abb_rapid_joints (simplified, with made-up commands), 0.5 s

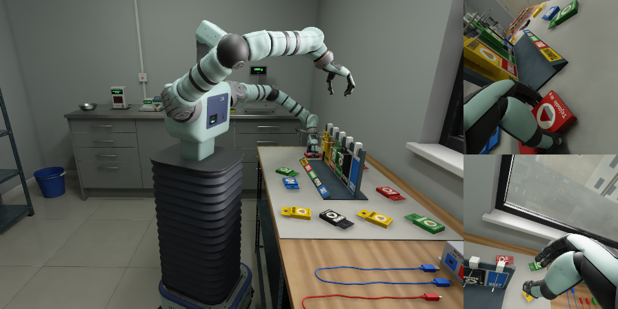R joints 123 45 -89 80 -103 70 -127, 566 12 431, 2 34 -94, 100 0 2, 34, tips 12 16 104, 18 63 105, 3 63 105. L joints 47 84 -80 66 -42 62 62, 420 515 21, 0 0 -100, -51 86 0, 53, tips 13 -6 105, 18 -72 105, 4 -72 105. Torso joints 300. Base. Camera 650 -1030 538, -41 85 -33, 90 43 0
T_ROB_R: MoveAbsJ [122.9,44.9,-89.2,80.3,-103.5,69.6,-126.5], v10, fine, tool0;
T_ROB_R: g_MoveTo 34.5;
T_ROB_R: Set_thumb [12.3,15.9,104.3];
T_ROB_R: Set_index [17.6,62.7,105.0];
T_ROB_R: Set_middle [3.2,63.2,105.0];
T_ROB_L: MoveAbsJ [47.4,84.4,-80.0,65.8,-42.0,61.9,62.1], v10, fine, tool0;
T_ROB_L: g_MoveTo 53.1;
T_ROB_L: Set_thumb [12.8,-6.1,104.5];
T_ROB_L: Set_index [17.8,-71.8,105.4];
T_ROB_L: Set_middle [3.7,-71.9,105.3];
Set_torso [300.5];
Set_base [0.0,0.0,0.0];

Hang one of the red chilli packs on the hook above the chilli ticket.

T_ROB_R: MoveAbsJ [123.0,45.0,-89.2,80.4,-103.5,69.6,-126.5], v10, fine, tool0;
T_ROB_R: Set_thumb [12.4,15.6,104.3];
T_ROB_R: Set_index [17.6,62.4,105.0];
T_ROB_R: Set_middle [3.2,63.3,105.0];
T_ROB_L: MoveAbsJ [48.2,86.9,-79.8,68.9,-42.6,61.5,63.4], v30, fine, tool0;
T_ROB_L: g_MoveTo 36.1;
T_ROB_L: Set_thumb [13.6,-19.3,103.5];
T_ROB_L: Set_index [17.8,-62.6,104.3];
T_ROB_L: Set_middle [3.7,-66.3,104.3];
Set_base [0.1,-0.1,0.0];
